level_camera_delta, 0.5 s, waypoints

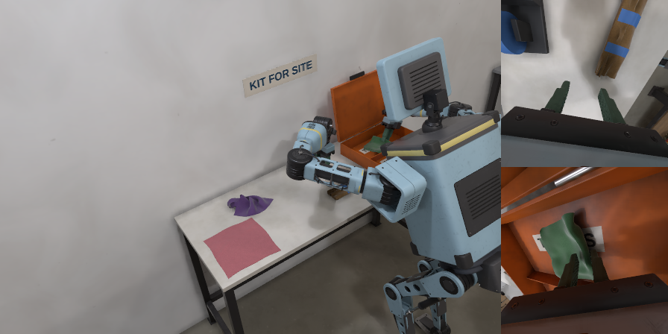R 590 1182 1848, -37 90 -23, 76 44 48, 23. L 200 1060 1506, -2 100 0, 53 1 -85, 53. Base. Camera 1213, -7 56 82, 99 13 0

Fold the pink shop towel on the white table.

R501498500500500500508 L500500500
